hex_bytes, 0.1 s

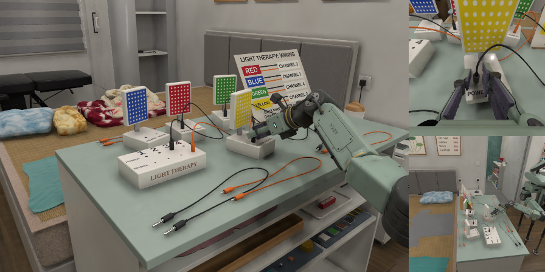R 163 355 946, -55 53 64, 75 -2 66, 23. Base. Camera 1272, 0 36 93, 100 -1 0

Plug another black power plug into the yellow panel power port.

7FD8007F1800800800C93800800800
